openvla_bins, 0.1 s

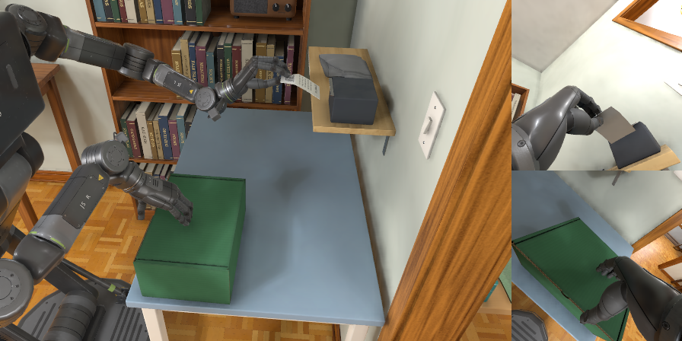R -222 106 986, -9 73 67, 99 -3 17, 90, tips 15 -5 124, 21 99 125, 4 99 125, -13 100 122, -28 99 105. L 75 -244 1064, 99 11 -3, -7 78 62, 0, tips 15 -43 124, 21 -54 125, 4 -54 125, -13 -49 121, -28 -52 109. Base. Camera 1623, 1 -78 -62

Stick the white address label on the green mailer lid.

128 128 128 128 128 128 239 128 128 128 128 128 128 128 128 128 128 128 128 128 128 128 121 132 126 129 127 129 0 128 128 128 128 128 128 128 128 128 128 128 128 128 128 128 128 128 128
